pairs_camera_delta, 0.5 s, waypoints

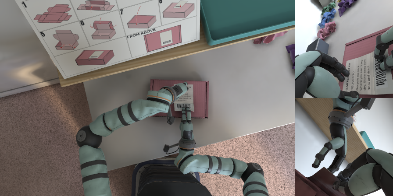R 144 45 1083, 1 -86 52, 7 -52 -85, 0, tips 13 33 104, 17 41 105, 4 42 105. L 117 -19 1084, -1 10 99, -79 61 -7, 30, tips 13 -18 104, 18 -61 105, 4 -61 105. Base. Camera 1184, 0 -9 -100

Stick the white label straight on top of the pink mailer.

R: position x=+0 y=+1 z=+0 rotation rx=-0.1 ry=+0.0 rz=+0.0 grip=+1 thumb thumb_x=+0 thumb_y=-1 thumb_z=+0 index index_x=+0 index_y=+1 index_z=+0 middle middle_x=+0 middle_y=+1 middle_z=+0 | L: position x=+28 y=+10 z=+29 rotation rx=+0.2 ry=+0.2 rz=+0.0 grip=+1 thumb thumb_x=+0 thumb_y=+0 thumb_z=+0 index index_x=+0 index_y=-1 index_z=+0 middle middle_x=+0 middle_y=+0 middle_z=+0 | base forward=+0 left=+0 turn_left=+0.0
